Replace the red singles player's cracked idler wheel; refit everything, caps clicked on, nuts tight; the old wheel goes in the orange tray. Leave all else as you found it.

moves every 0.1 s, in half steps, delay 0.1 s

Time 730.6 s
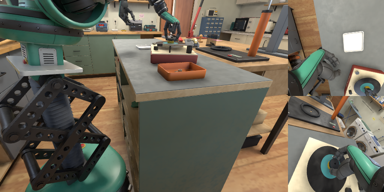C528 R539522474500600501593500463032t517522625i525568625m507569625r490543556l478542551e517460398 L481502524559557444542418461014t515468625i524439625m506439625r490460566l479461560e383453510

hold
R499496496499546498500e482504537
R499496496499582498500t507529490
R497498495497566499500
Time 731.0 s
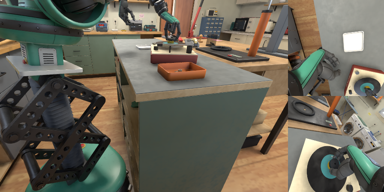C528 R539522475500600500584500446032t517522625i525568625m507569626r490543556l478542551e516460401 L481502524559557444542418461014t515468625i524439625m506439625r490460566l479461560e383453510

R495498493498528501500
hold
R495496493500504500500
R495496493
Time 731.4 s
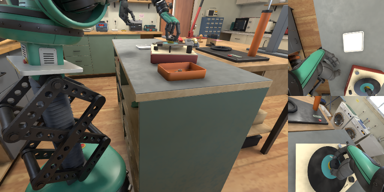C528 R539522475500600500573500431032t514522624i525567625m507570626r490543556l478542551e513463407 L481503524559557443542418461014t515468625i524439625m506439625r490460566l479461560e383453510

hold
hold
R499496496500546500500
R501496497500582500500
R499496498500568500500t512530491i496489497m498482494
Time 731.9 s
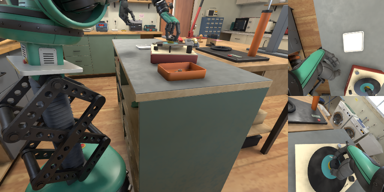C528 R539522475500600500565500424032t514521624i525567625m507570626r490543556l478542551e511464410 L481502524559557444542418461014t515468625i524439625m506439625r490460566l479461560e383453510

hold
Rt516530490m498480492
hold
hold
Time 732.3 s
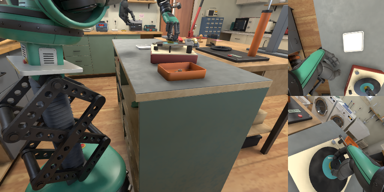C528 R540522475500600500542500409032t511521624i524566625m506571626r490543556l478542551e507468416 L482502524559557444542418461014t515468625i524439625m506439625r490460566l479461560e383453510

hold
Rt509516497i499495499m499490497 Lt500505500i500494500m500494500
Rt500499500i500499500m500499500 Lt500511500i500489500m500489500
Ri500501500m500501500 Lt500515500i500484500m500484500
Rt500499500i499501500m500501500 Lt500513500i500487500m500487500
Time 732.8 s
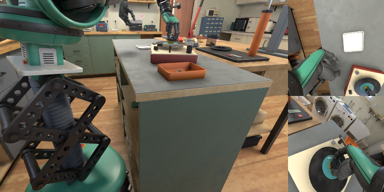C528 R539522475500600500542500409034t511520624i524567625m507572626r490543556l478542551e508468416 L481502524559557444542418461024t515473625i524434625m506433625r490460566l479461560e383453510

R497498499t501499500i499502500m500502500
Rt500498500i500502500m500503500
Rt502494500i500509500m500507500r500498504l501498502
Rt502490500i500515500m500511499r500499503l500499503
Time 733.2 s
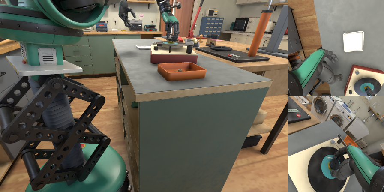C528 R539522475500600500540500408039t511518624i524570625m507574626r490543556l478542551e507468416 L481502524559557444542418461049t515485625i524421625m506421625r490460566l479461560e383453510

Rt503492500i500512500r500498507l501498505
Rt502496500m500505499r500499504l500499504
Rm500501500r500500504
Rr500500502l500500502
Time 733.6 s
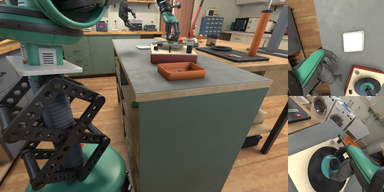C528 R539522475500600500540500408060t514509624i524584626m507585625r490541562l478540556e507468416 L481502524559557444542418461050t515486625i524421625m506421625r490460566l479461560e383453510

Rr500500502
R497500499r500500502l501500502
R496500498r500500502
R496500498r500499501
R496498498r500499501
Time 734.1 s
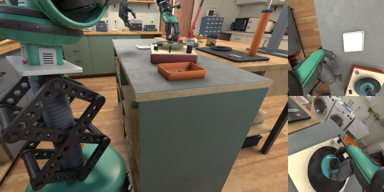C528 R538522474500600500540500408060t515509624i524584626m507585626r490541565l479540559e508468416 L481502524559557444542418461050t515486625i524421625m506421625r490460566l479461560e383453510

R499494498e496488505
R500486500
R500478500
R499474498e494482502
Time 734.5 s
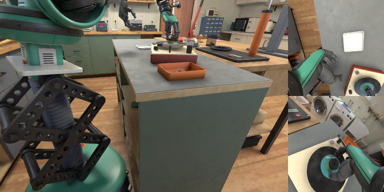C528 R538521474500600500540500408060t515509624i524584626m507585626r490540566l479540559e507467416 L481502524559557444542418461050t515486625i524421625m506421625r490460566l479461560e383453510

R501472497e493478500
R503472483500490500500e510470476
R507476461498472501500e531460443
R515476437500454500500
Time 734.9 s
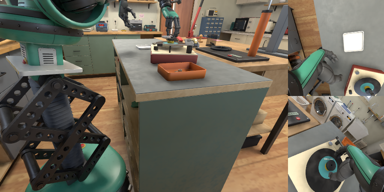C528 R538516473500600500542500409060t515509624i524584626m507585626r490540566l479540559e507462414 L481503524559557444542418461050t515486625i524421625m506421625r490460566l479461560e383453510

R517478418501442502500
R517478408501434502500
R518480406498432501500
R516480407498432501500e524486351
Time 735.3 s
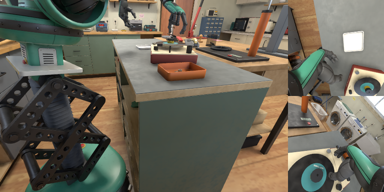C528 R543510455501600501578500437060t515509624i524584626m507585626r490540566l479540559e519452382 L481502524559557443542418461050t515486625i524421625m506421625r490460566l479461560e383453510

R516480407499430503500e513502346
R516480407501430502500
R516482407501430502500
R516482407500430500500
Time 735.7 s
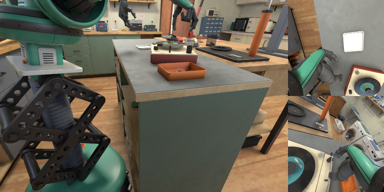C528 R546506438500600501597500477060t515509624i524584626m507585626r490540566l479540559e521454358 L481502524559557443542418461050t515486625i524421625m506421625r490460566l479461560e383453510

R519480407500432500500
R519480407500432500500
R519480407500432500500
R518482413500436500500
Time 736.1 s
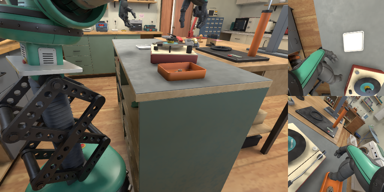C528 R550502419500600501597500526060t515509624i524584626m507585626r490540566l479540559e515473328 L481502524559557443542418461050t515486625i524421625m506421625r490460566l479461560e383453510

R517484425500444500500
R513488445500458500500
R508492463500472500500
R504494481500484500500
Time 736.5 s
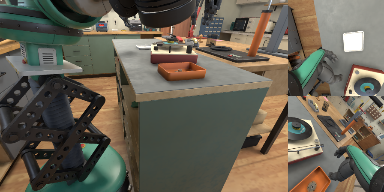C528 R554499403500600501579499561060t515509624i524584626m507585626r490540566l479540559e506489317 L481502524559557444542418461050t515486625i524421625m506421625r490460566l479461560e383453510

R500498493
hold
R500500500
hold
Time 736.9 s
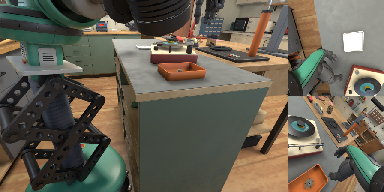C528 R554498400500600501575499567060t515509624i524584626m507585626r490540566l479540559e505491316 L481502524559557444542418461050t515486625i524421625m506421625r490460566l479461560e383453510

hold
hold
hold
hold
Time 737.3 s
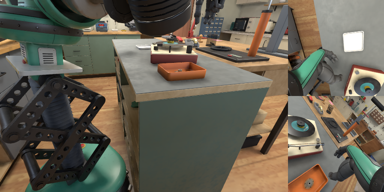C528 R554498400500600501575500566060t515509624i524584626m507585626r490540566l479540559e505491316 L481502524559557444542418461050t515486625i524421625m506421625r490460566l479461560e383453510

hold
hold
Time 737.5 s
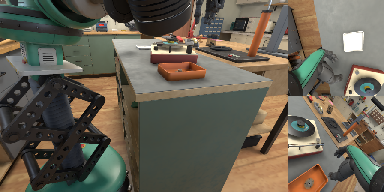C528 R554498400500600501575500566060t515509624i524584626m507585626r490540566l479540559e505491316 L481502524559557444542418461050t515486625i524421625m506421625r490460566l479461560e383453510

hold
hold
hold
hold
R500500500
done
